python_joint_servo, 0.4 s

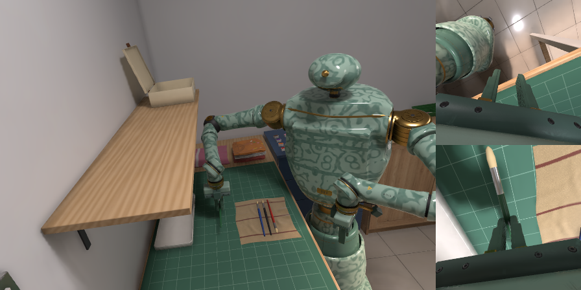R joints 51 79 -65 119 99 -90 31, 368 -388 851, 0 0 -100, -59 81 -1, 10. L joints 80 36 -96 130 102 -105 34, 324 112 872, -1 0 -100, 100 -7 -1, 30. Torso joints 314. Base. Camera 1076 223 1606, -70 -56 -43, -57 81 -13
right.servo_j([0.887, 1.383, -1.126, 2.076, 1.722, -1.574, 0.533])
right.gripper.move(0.010)
left.servo_j([1.393, 0.629, -1.671, 2.270, 1.773, -1.834, 0.602])
left.gripper.move(0.030)
torso.move(0.314)
base.move(0.000, 0.000, 0.000)

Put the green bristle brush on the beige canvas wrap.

right.servo_j([0.865, 1.264, -1.188, 2.323, 1.623, -1.706, 0.941])
right.gripper.move(0.000)
